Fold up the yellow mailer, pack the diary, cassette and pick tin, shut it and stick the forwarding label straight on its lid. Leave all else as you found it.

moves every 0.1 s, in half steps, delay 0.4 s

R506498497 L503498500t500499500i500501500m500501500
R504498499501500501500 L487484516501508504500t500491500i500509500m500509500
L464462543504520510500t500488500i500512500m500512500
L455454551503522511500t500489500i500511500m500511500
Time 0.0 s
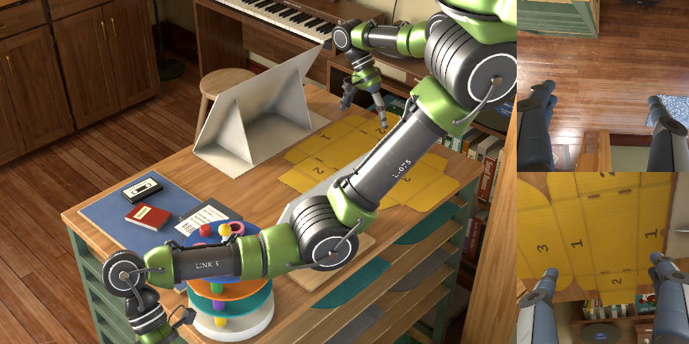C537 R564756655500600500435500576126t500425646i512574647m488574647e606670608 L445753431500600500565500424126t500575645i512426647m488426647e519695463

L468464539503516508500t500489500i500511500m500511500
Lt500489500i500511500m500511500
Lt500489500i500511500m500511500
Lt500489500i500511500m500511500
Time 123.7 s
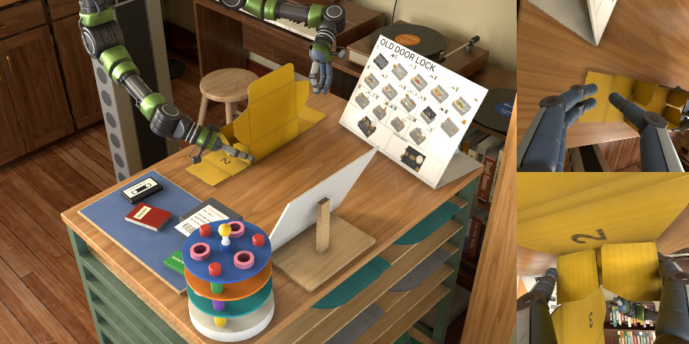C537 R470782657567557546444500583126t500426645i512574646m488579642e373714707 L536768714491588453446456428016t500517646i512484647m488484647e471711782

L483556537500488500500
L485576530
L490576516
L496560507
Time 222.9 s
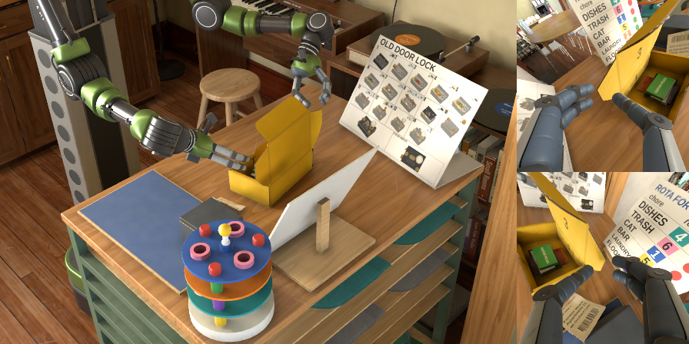C537 R481746586584553510530470410026t500478645i512521646m488521647e379702627 L531746654515553417405530502026t500522645i512479647m488479647e458704731

hold
R504504504
L499502499
hold
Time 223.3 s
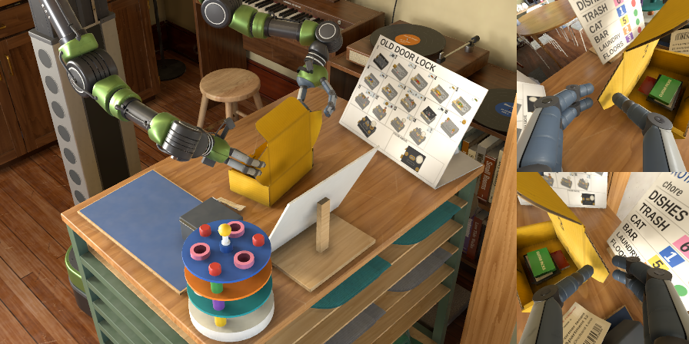C537 R487750589582556511531472409026t500478645i512521646m488521647e384699625 L531750647513555418404527504026t500522645i512479647m488479647e462701727

hold
hold
hold
R499496501
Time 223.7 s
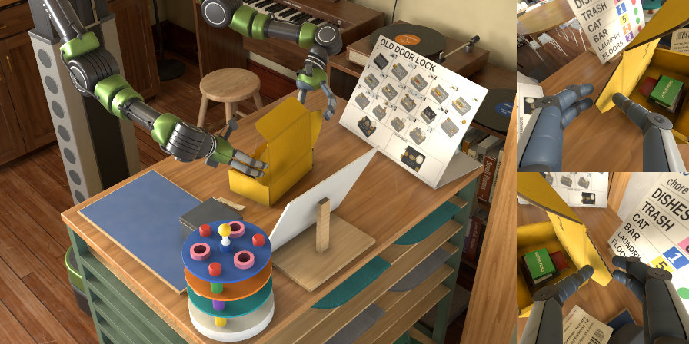C537 R488751589582556511531473409026t500478645i512521646m488521647e385699625 L531751647513556418404527504026t500522645i512479647m488479647e462701726

hold
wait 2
Rt500503500i500496500m500496500 Lt500496500i500504500m500504500
R497498500m500495500 Lt500495500i500505500m500505500
Rt500504500i500496500m500495500 Lt500495500i500505500m500505500
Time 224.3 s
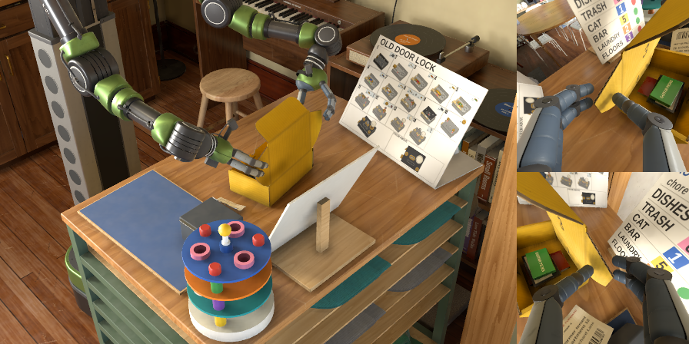C537 R488751589582556511531472409026t500478645i512521646m488521647e385699625 L531751647513556418404527504026t500522645i512479647m488479647e462701726

Rt500504500i500496500m500495500 Lt500495500i500505500m500505500
Ri500496500m500495500 Lt500495500i500505500m500505500
Rt500504500i500496500m500495500 Lt500495500i500505500m500505500
Rt500504501i500496500m500495500 Lt500495500i500505500m500505500
Ri500496500m500495500 Lt500499500i500505500m500505500
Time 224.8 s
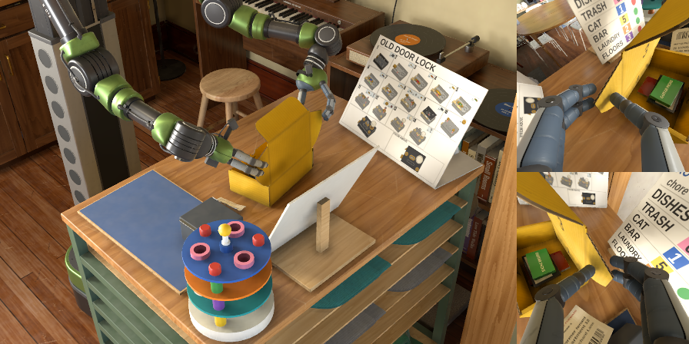C537 R488751589582556511531472409018t500482645i512517646m488516647e385699625 L531751647513556418404527504016t500517645i512484647m488483647e462701726

Rt500504500i500496500m500494500 Li500505500m500501500
Rt500500499i500495500m500499499 Li500505500
Ri500495500m500500499 Lt500495498i500502499m500504498
Ri500495500 Lt500488495i500507496m500510496
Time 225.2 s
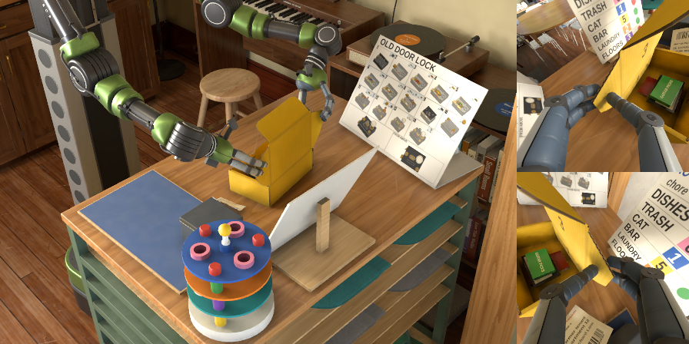C537 R488751589582556511531472409009t500486645i512513646m488511647e385699625 L531751647513556418404527504006t500513646i512489647m488488647e462701726

Rt500503499i500499499m500497499 Lt500482492i500511494m500515494
Rt500510497i500495497m500491497 Lt500482491i500512494m500515494
Rt500516493i500490494m500486494 Li500512494m500514494
Rt500517492i500488494m500485493 Li500513494
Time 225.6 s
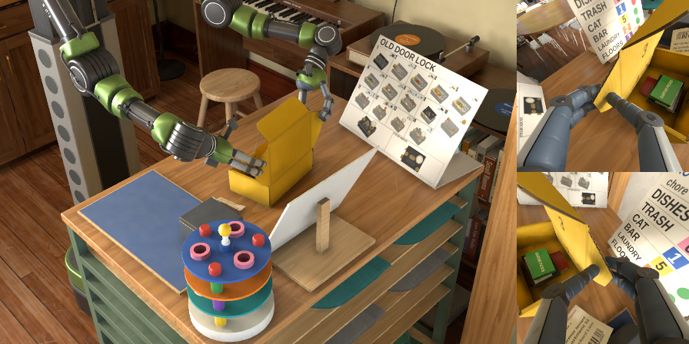C537 R488751589582556511531472409005t500486645i512507647m488510647e385699625 L531751647513556418404527504003t500512645i512493647m488490647e462701726

Ri500488494
hold
hold
hold
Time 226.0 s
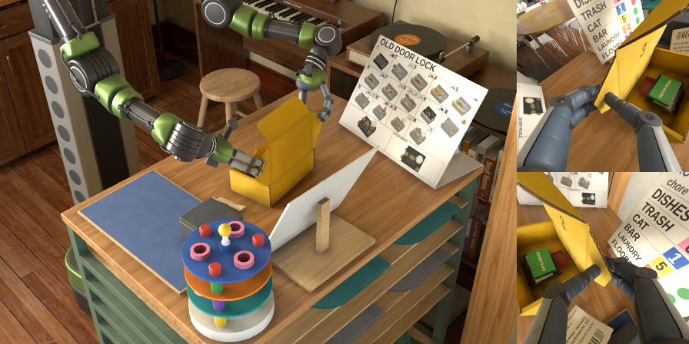C537 R488751589582556511531473409000t500489644i512505645m488508646e385699625 L531751646512556418404527504000t500509644i512494646m488492646e462701726

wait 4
R496498501501504499500 L494498503500496500500
R489500509504516496500 L486500506496484504500
R480500520508530494500 L475500512492470506500
R476502530511540491500 L465502513487460507500
R478500537513544490500 L458500512486456509500
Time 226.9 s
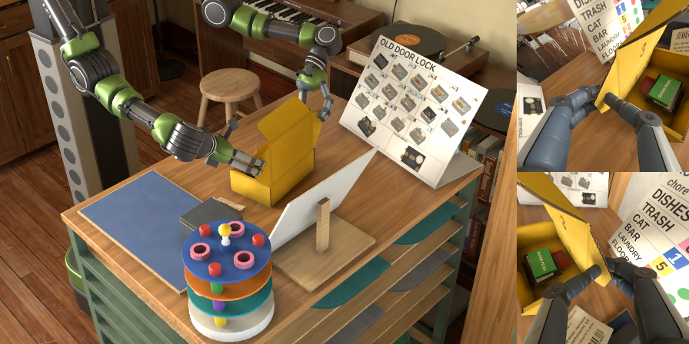C537 R488751589582556511531473409000t500490644i512505645m488507646e385699625 L531751647513556418404527504000t500509644i512494646m488492646e462701726

R481500540513546490500 L455500506486454509500
R486502543514548489500 L456502499485454510500t500485493m500515493
R493504544514548489500 L456504493485452510500
R498504545514548489500 L457504489485452510500t500487494i500514493
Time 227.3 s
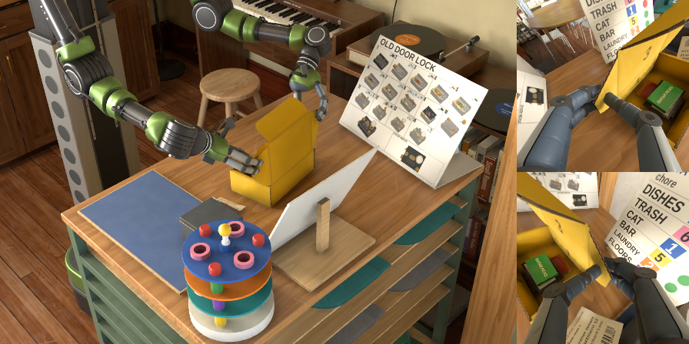C537 R485751592585553499513476404000t500490644i512505645m488508646e376706634 L527752648526553419404524485000t500509644i512495646m488491646e450707731

R502502544513546487500 L456502485486452509500
R505502544513546487500 L459502482486454509500m500512495
R506504545511546489500 L457504481486454509500
R505510547511544489500i500486494m500490496 L457510484485456507500
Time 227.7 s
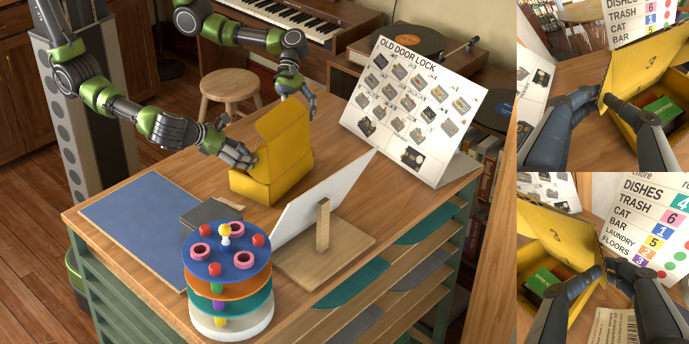C537 R484752598585549480486484402000t500491643i512506645m488506645e366711645 L521752648544549424410516459000t500508644i512494646m488493645e436712737

R493520547507534487500 L455520492486466503500t500485493i500516492m500509496
R482534544501522484500 L453534505486478497500
R474546538496512484500 L458546515487488493500
R471558533493504487500 L462556519489496489500
